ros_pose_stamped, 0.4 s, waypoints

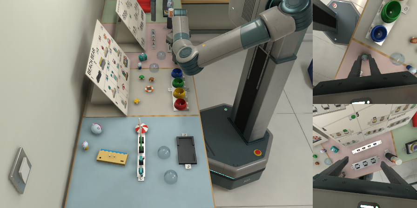R 352 -439 186, 0 0 -100, -75 -66 -1, 128. L 337 -200 36, 0 0 -100, 96 27 0, 26. Base. Camera 928 1011 1061, -25 -65 -72, -93 36 1
right_pose: {position: {x: 0.3522, y: -0.4387, z: 0.1864}, orientation: {x: -0.912, y: 0.410, z: 0.000, w: 0.003}}
right_gripper: {position: 0.1280}
left_pose: {position: {x: 0.3373, y: -0.2001, z: 0.0358}, orientation: {x: -0.604, y: -0.797, z: 0.001, w: 0.002}}
left_gripper: {position: 0.0263}
base: {forward: 0.0000, left: 0.0000, turn_left: 0.000}

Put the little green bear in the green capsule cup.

right_pose: {position: {x: 0.3522, y: -0.4388, z: 0.1864}, orientation: {x: -0.912, y: 0.410, z: 0.000, w: 0.003}}
left_pose: {position: {x: 0.3378, y: -0.1995, z: 0.0609}, orientation: {x: -0.607, y: -0.794, z: 0.000, w: -0.001}}
left_gripper: {position: 0.0204}
